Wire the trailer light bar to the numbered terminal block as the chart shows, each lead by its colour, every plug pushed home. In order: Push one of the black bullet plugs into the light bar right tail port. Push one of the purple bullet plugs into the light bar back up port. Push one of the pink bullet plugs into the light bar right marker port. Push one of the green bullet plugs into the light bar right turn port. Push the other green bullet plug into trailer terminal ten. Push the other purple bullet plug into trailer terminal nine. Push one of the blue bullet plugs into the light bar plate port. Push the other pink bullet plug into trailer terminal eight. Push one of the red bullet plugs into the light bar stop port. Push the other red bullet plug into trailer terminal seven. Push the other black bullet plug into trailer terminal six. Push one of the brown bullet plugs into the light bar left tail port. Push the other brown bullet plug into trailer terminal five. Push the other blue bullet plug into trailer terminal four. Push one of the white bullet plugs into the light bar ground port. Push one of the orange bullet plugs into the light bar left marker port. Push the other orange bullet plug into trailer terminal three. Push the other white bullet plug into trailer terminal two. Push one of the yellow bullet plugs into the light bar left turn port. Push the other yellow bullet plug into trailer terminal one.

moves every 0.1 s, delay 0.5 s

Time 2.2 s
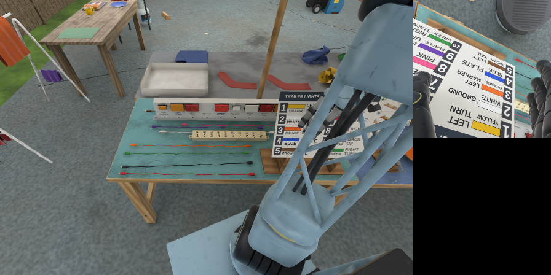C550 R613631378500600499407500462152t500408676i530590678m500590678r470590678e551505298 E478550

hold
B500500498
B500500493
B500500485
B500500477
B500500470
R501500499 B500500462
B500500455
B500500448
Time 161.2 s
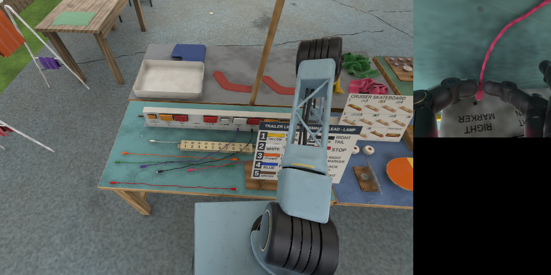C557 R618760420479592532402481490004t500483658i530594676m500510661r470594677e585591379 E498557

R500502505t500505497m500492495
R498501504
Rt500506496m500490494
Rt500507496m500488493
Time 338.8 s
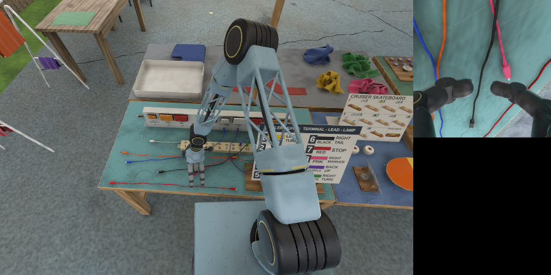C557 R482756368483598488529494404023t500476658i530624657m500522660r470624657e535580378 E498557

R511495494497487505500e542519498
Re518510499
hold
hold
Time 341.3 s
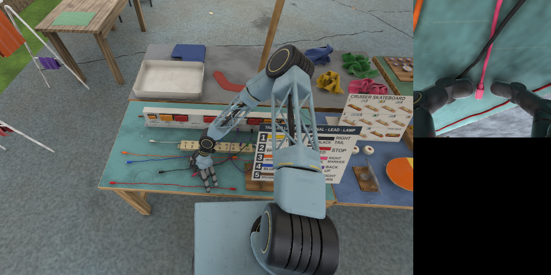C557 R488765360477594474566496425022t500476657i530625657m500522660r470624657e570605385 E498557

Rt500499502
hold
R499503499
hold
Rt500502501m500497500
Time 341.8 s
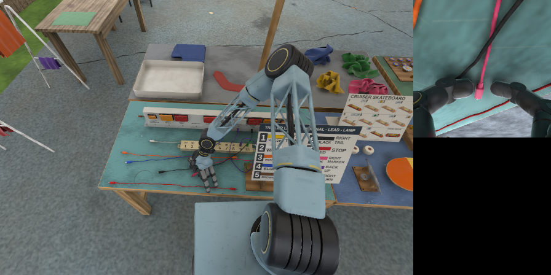C557 R488765359477594474566496425022t500476657i530625657m500522660r470624657e569604385 E498557

Rt500503501m500495500
Rt500503501
Rt500503501m500495500
Rm500495500
Rt500503501m500495500
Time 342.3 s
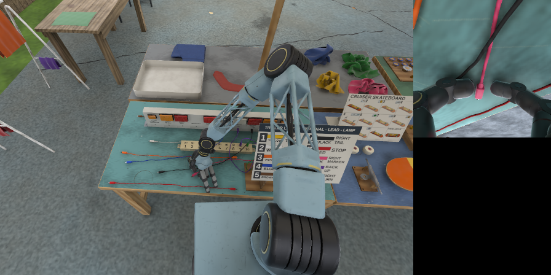C557 R487765359477594474566496425022t500477657i530625656m500522660r470624657e568604385 E498557

Rt500503501m500495500
R500503498t500503501m500495500
Rt500501500m500497499r500500501
Rt500504498i500494505m500491495r500496504
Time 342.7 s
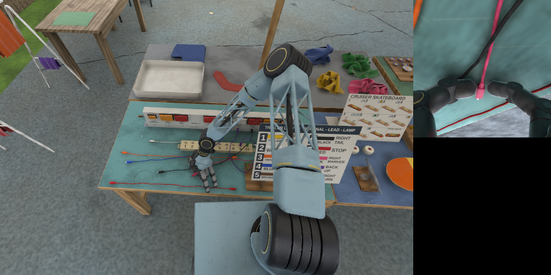C557 R487765360477594475566496425014t500479657i530625656m500517660r470624657e568604385 E498557

Rt500508496i500493506m500486492r500493506
Rt500509496i500493506m500485491r500493506
R500503499500500500500i500493506r500492506
Ri500493506r500492506
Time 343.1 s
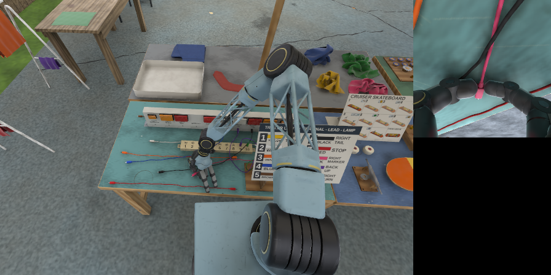C557 R487765359477594474566496425008t500481657i530625656m500513660r470624657e568604385 E498557

Ri500492506r500492506
Rr500492505
Ri500492506r500492505
R500498500500500500500r500492505
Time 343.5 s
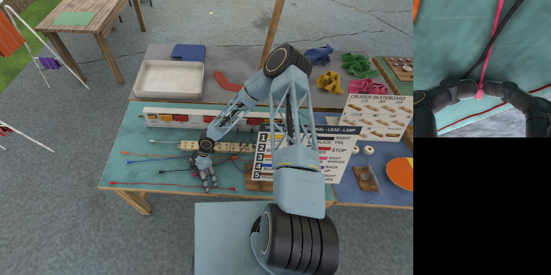C557 R487765359478594474567495425006t500482656i530624657m500511659r470619662e568604385 E498557

R501488500r500492505
R502475499502500500500i500492506m500485492e504475494
R510459496506499496500t500507497i500492505m500487493e502456490
R518448494510498490500t500505499i500492505m500491496e506449486
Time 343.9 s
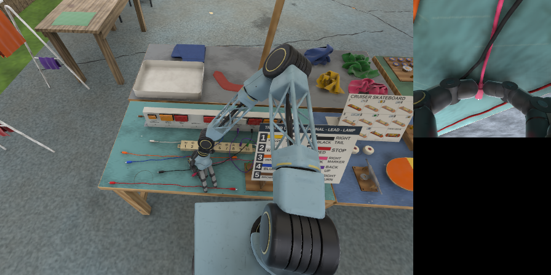C557 R487765359478594474567495426005t500482656i530622659m500511659r470610668e567604385 E498557

R526447498513497485500t500506498i500492505m500490495e510453484
R533455503515497483500t500507497i500492505m500488494e499454483
R539460509517496480500t500508496i500493504m500486492e481449482
R546464517520496477500t500509495i500493504m500485491e462448480
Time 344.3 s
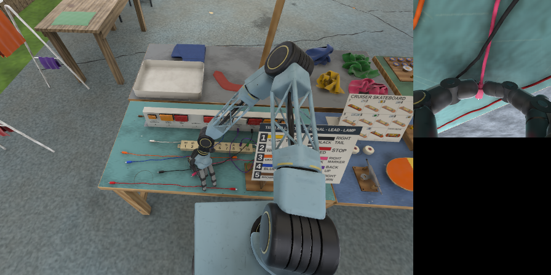C557 R488760359479594474566495425005t500482657i530615664m500511659r470601674e568600384 E498557

R551470525524495474500i500493504e454459484
R553477534526495472500i500494503e449478491
R551484541527495471500i500495503e448498500
R548490548528495471500e448517508
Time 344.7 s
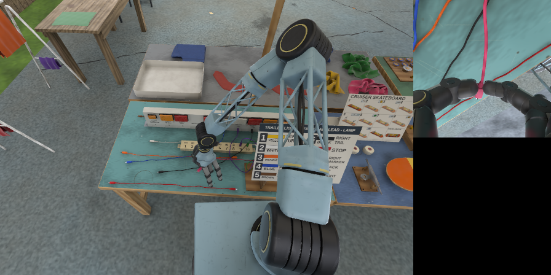C557 R498741359496599490568496427005t500482657i530606670m500511660r470599675e570580378 E498557

R545496552528495473500
R541503555527496474500
R534513552524496477500e457558520
R522526540519497482500e461568519
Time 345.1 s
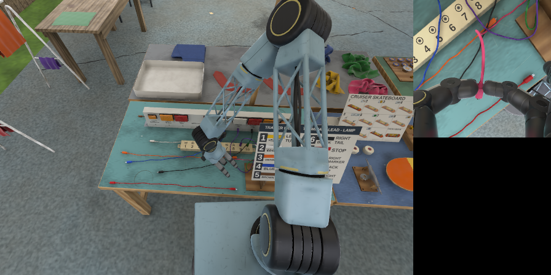C557 R518729369527594521572496430005t500482657i530598675m500511660r470599675e556564372 E498557

R513537527516497486500e467574518
R507542516512498489500e469571513
R503541508508499493500e479561509
R501531502504499496500e485543504
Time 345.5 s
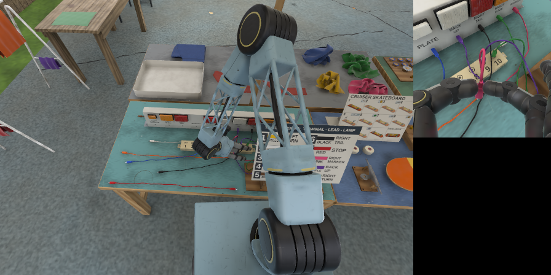C557 R537726390552567553574495433005t500482657i530595676m500511660r470599675e538573376 E498557

R501517499e494524502
hold
Rt500506497i500499500m500489494
Rt500504498m500493496
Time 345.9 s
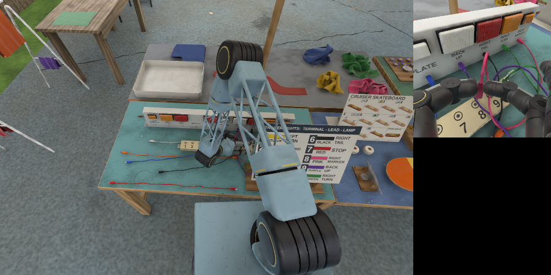C557 R544738403561542567576494435005t500482657i530595676m500511660r470599675e526599382 E498557

R500500500501500500500
R499502497503500498500
R498505495504501497500
R498508495503501497500i500501500
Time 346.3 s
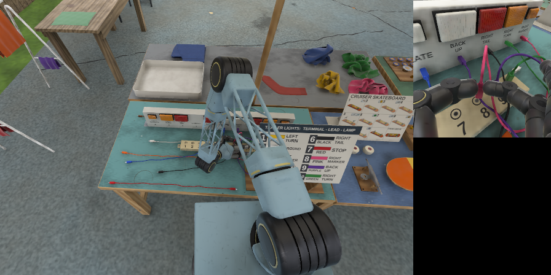C557 R544746403562537569576494435005t500482657i530595676m500511660r470599675e522610384 E498557

R500508498
R504506499
R508502500
R510500499
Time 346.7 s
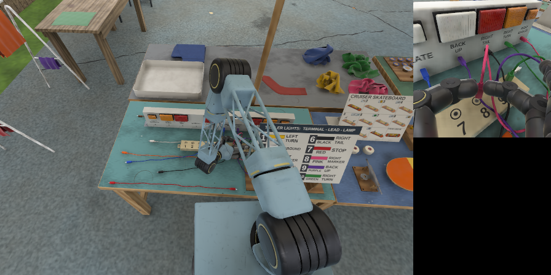C557 R543747403562535570576494435005t500482657i530594676m500511660r470599675e521611383 E498557

R510499499
R504495500e505495501
R497491501e503492500
R491490504
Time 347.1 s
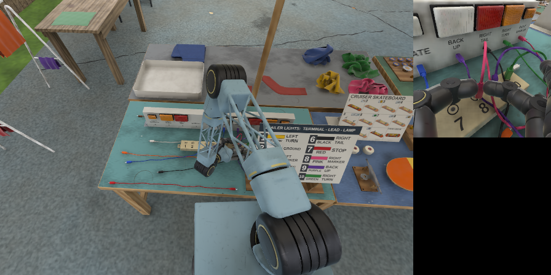C557 R544749402564532570575494434005t500482657i530595676m500511660r470599675e518617383 E498557

R490492507
R493495507
R497498503
hold
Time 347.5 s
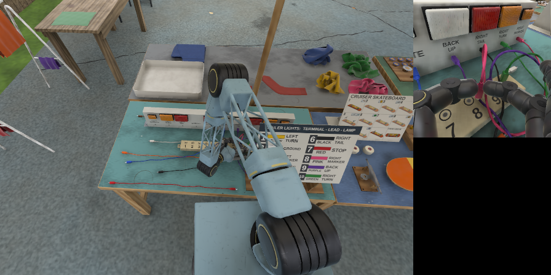C557 R547748402564532570575494434005t500482657i530595676m500511660r470599675e520616384 E498557

hold
R500501500
R500503500501500498500
R500504499501499497500
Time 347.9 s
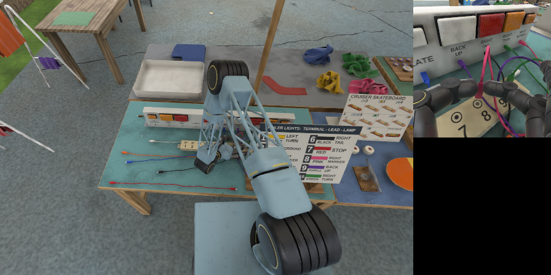C557 R544745404564532570575494434005t500482657i530595676m500511660r470599675e519612383 E498557

R499504499500499497500
R500503499500500498500
hold
R500502499
R500502500
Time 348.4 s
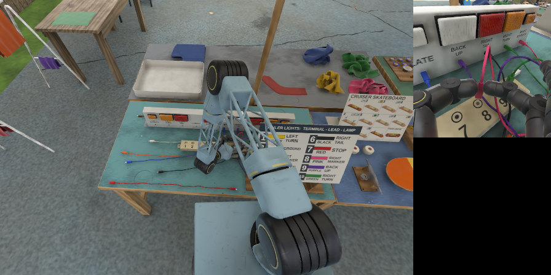C557 R543746404564532570575494434005t500482657i530595676m500511660r470599675e518613383 E498557

R500503500
hold
R500502500
R500502500
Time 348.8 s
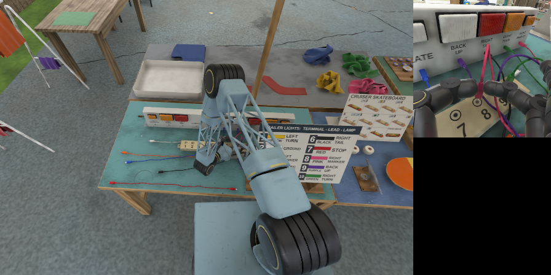C557 R543747404565529571575491435005t500482657i530595676m500511660r470599675e517616383 E498557

R500503500
R500502500
R500502500
R500502500
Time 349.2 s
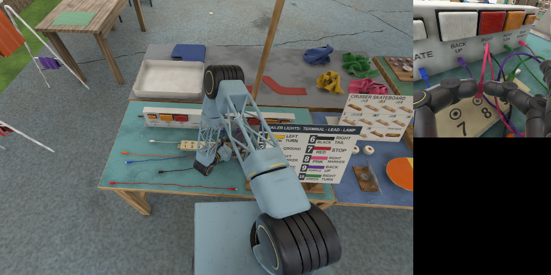C557 R543748404565529571575491435005t500482657i530595676m500511660r470599675e516617383 E498557

R500503500
hold
R501503499
Rm500492495
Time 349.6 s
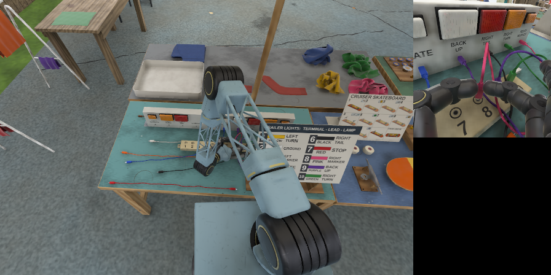C557 R543749404565529571575491435005t500482657i530595676m500511660r470599675e516618383 E498557

R500503500
R500503500t500505498m500490495
Rt500506497m500489494
R501503500t500507497m500488493
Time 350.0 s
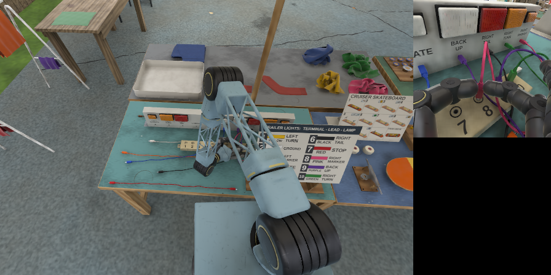C557 R543750404565529571575492435005t500482657i530595676m500511660r470599675e516618383 E498557

Rt500508496m500486492
R501503500t500509496m500485491
hold
hold
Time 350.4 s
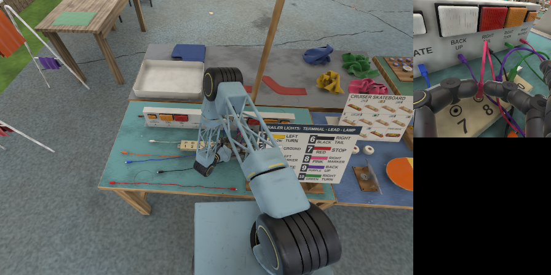C557 R543750404565529571575492435005t500482657i530595676m500511660r470599675e516619383 E498557

hold
R501503500
R501504500
hold
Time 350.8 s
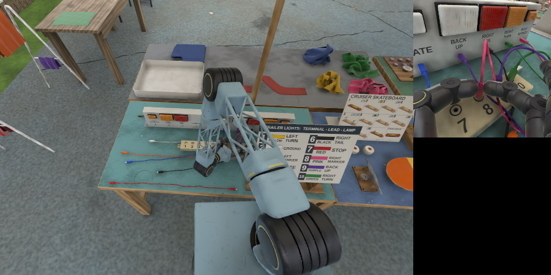C557 R543751404565529571575492435005t500482657i530595676m500511660r470599675e516619383 E498557

hold
R502504500
hold
hold
hold
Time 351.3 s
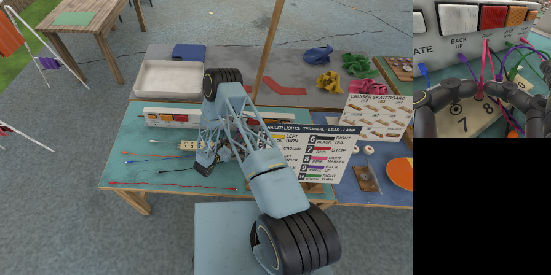C557 R543751404564529571575492435005t500483657i530595676m500511660r470599675e516620383 E498557

R503504501
R504504502
R505504503
R506504503
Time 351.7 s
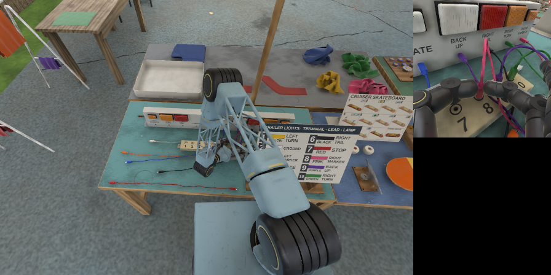C557 R543751404564529571575492435005t500483657i530595676m500511660r470599675e516620383 E498557

R505504501
R503504498
R501504497
R499504498
R498504500
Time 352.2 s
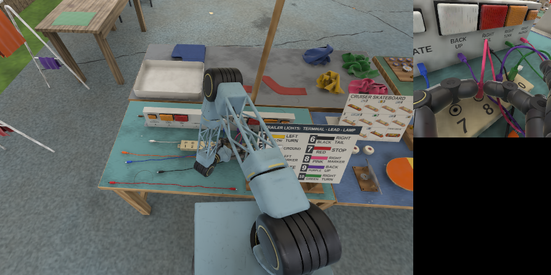C557 R544751404564529571575492435005t500483657i530595676m500511660r470599675e516620383 E498557

R498504502
R500503503
R502503504
R503503502
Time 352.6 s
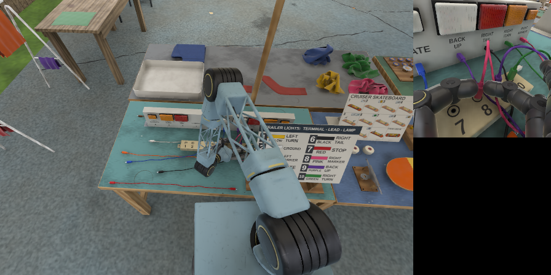C557 R544751404564529571575492435006t500482658i530595676m500511660r470599675e516620383 E498557

R503503500
R502504499
hold
hold
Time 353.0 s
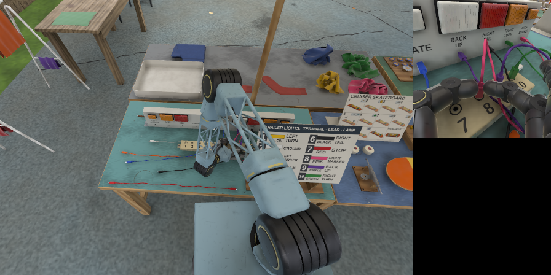C557 R543752404565529571575492435005t500483657i530595676m500511660r470599675e515620383 E498557

hold
hold
R501500500t500505498m500491496
Rt500501500m500499500
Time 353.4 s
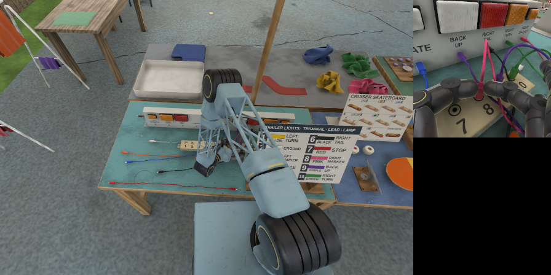C557 R544752404564529571575492435005t500483657i530595676m500511660r470599675e515620383 E498557

R502500500t500499500m500501500
hold
Rt500499500m500501500
Rt500499500m500501500
Rt500495500m500505500
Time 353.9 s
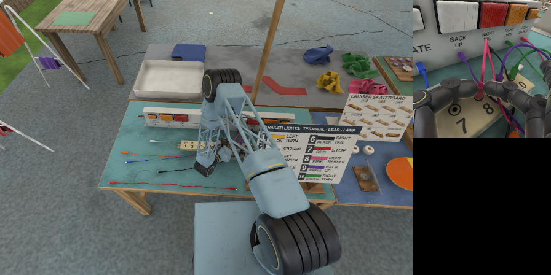C557 R544752404564530571575492435005t500482658i530595676m500511660r470599675e515620382 E498557

Rt500491500i500515492m500510500r500512492
Rt500491500i500519489m500508500r500519488
Rt500496500i500519489r500519487
R500499500t500501500i500516489r500514490
R500498500t500503500i500511491
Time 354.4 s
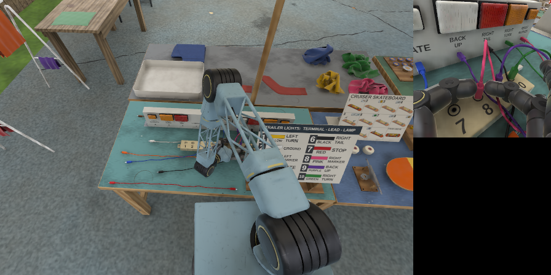C557 R544752404565529571575491435010t500480658i530595676m500513660r470599675e515620382 E498557

Ri500507494
R500499500i500505496r500504496
hold
hold
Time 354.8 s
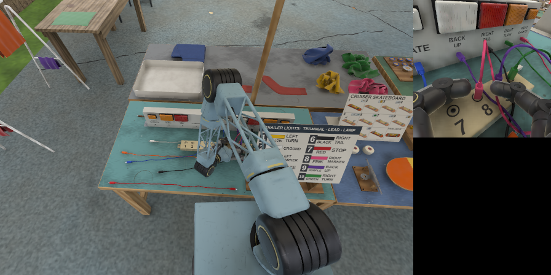C557 R544752404565529571575491435026t500473658i530615665m500522660r470618663e515620382 E498557

R490496490
R481488481499500500500e489491496
R478468479495503498500e493469495
R483450484491508497500e505446495
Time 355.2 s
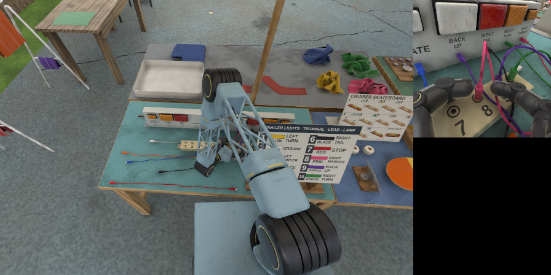C557 R544751404565529571575491435023t500475657i530623659m500522660r470623658e515620382 E498557

R481447489485516499500e515433494
R474455489480524503500e527438495
R468465489476528507500e535451497
R467479489476528513500e543466501
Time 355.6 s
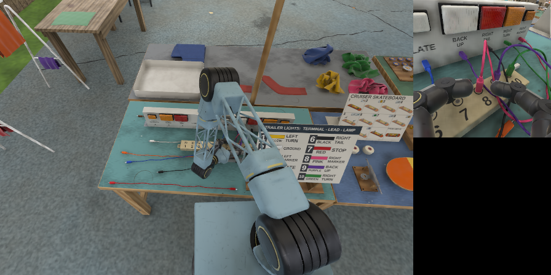C557 R540748399565530570575491435023t500475657i530624657m500522660r470624657e513618382 E498557

R469490489477526519500e550480504
R470496489478525522500
R473497490480522520500
R483499494488514513500
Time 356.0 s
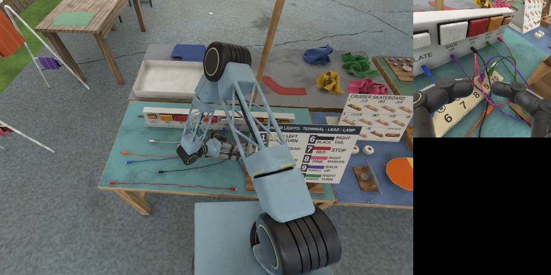C557 R531730393578543545559475423023t500475657i530625657m500522660r470625657e518596380 E498557

hold
hold
hold
hold
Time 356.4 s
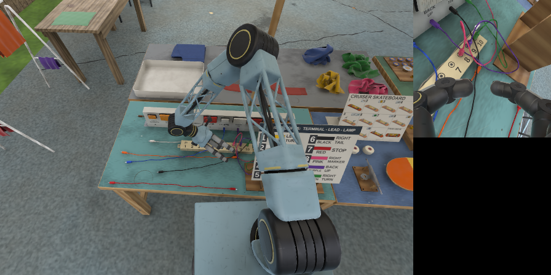C557 R518726387572569501538461416023t500475657i530625657m500522660r470625657e535586380 E498557

hold
R490499495494508512500
R481498491489516524500e558503502
R478497490487521530500e575508501
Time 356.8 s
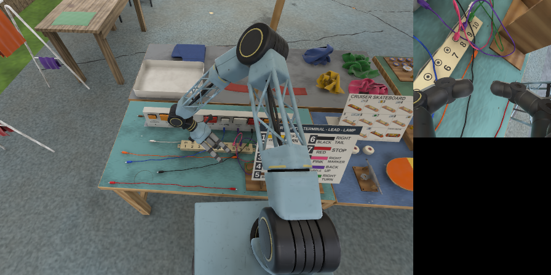C557 R515726386567574491534458416023t500475657i530625657m500522660r470625657e543586381 E498557

R478499489487521530500e576517499
R475499488491520530500e574518495
R474500486494520529500
R476499485497520529500
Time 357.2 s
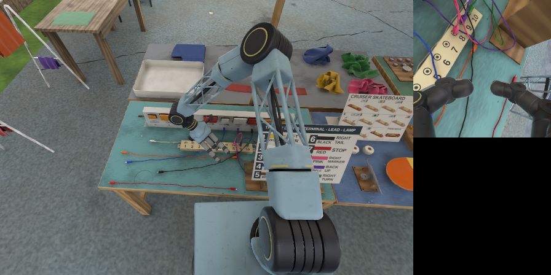C557 R513726385559579483533457416023t500475657i530625657m500522660r470625657e546586382 E498557

R474501484498520529500
R466501482502521527500e571540483
R458502477506523525500e564552483
R453500475508521520500e541543489
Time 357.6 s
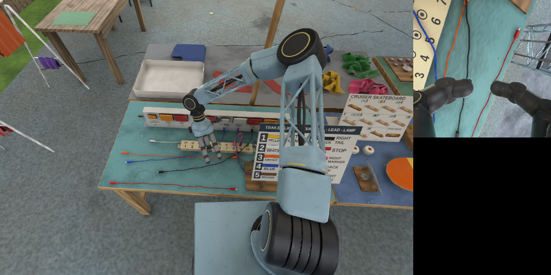C557 R501726379517590460527457414023t500475657i530625657m500522660r470625657e574590381 E498557

R454498478510514512500e502512501
R455497481511507504500e466481512
R453499481511503500500e445469518
R446498479513497497500e436489521
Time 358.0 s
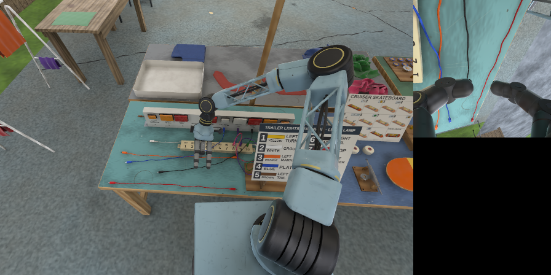C557 R488726372474589462516465408023t500475657i530625657m500522660r470625657e598600376 E498557

R438498477514491493500e431518523
R431499479511492494500e429530521
R427499482e427523516
R426499484e425515510
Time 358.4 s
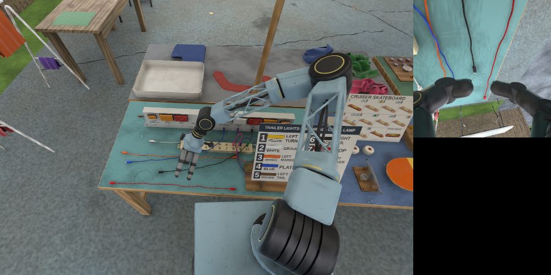C557 R470726365457588480504480402023t500475657i530625657m500522660r470625657e602606376 E498557

R426500484e425514505
R425500486e428514501
R425500487e430514497
R425499487e431514493
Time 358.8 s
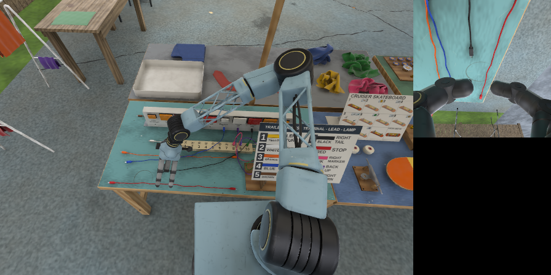C557 R445725357464593490511494401023t500475657i530625657m500522660r470625657e575608385 E498557

R426502487e430514488
R430512488e433519485
R438524489e441527484
R460539493
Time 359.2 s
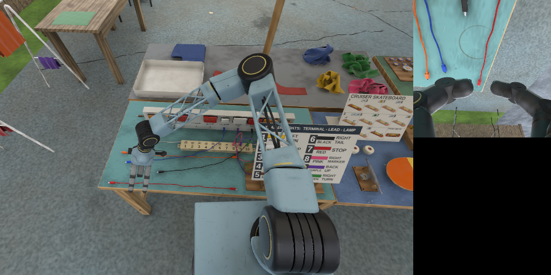C557 R416726351465593491511494401023t500475657i530625657m500522660r470625657e546615387 E498557

R483549497e479533492
R498538500e494523497
Re501511500
hold
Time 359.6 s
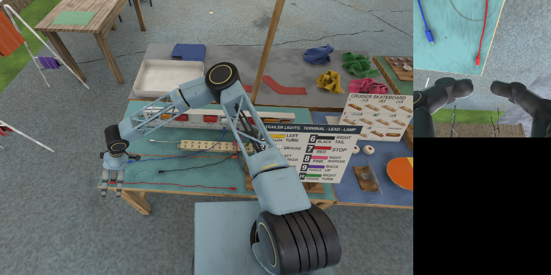C557 R387728346465593490511494401023t500475657i530625657m500522660r470625657e518620383 E498557

hold
hold
hold
R499518501501499500500
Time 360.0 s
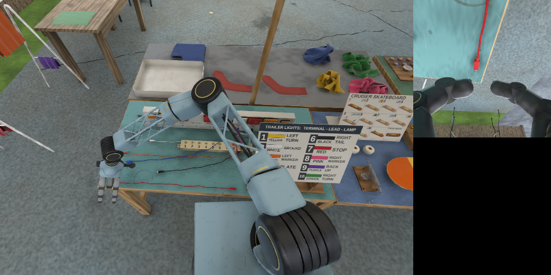C557 R379743344465593491511494401023t500475657i530625657m500522660r470625657e506632379 E498557

R497535501501497499500e490522494
R496547501500496499500e488531492
R494543501500497500500e491531492
R494533501e490525492
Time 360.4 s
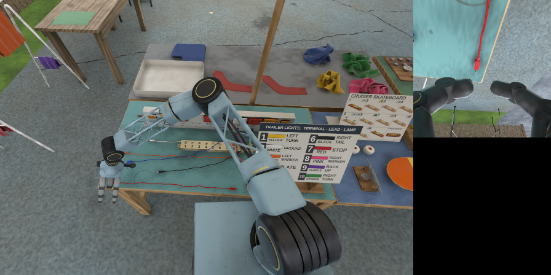C557 R379743344464593491511495401023t500475657i530625657m500522660r470625657e506632379 E498557

R492521499501499500500
R493509499
hold
Rt500500501
